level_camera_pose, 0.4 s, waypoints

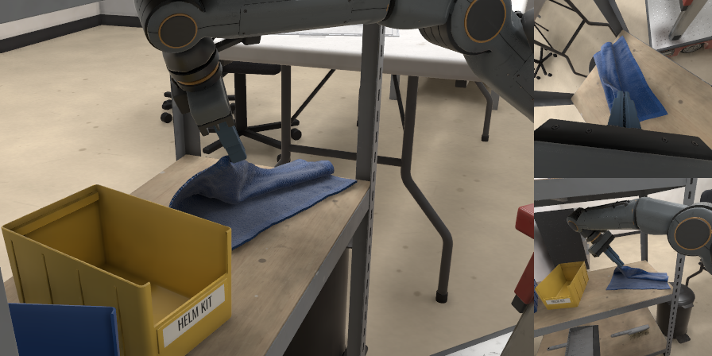R -51 353 910, 25 85 47, 21 43 -88, 2. Camera 1039, 0 40 92, 100 1 0
R487588477525585547521543412002

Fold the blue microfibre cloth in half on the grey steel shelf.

R492593471531588535501537407005
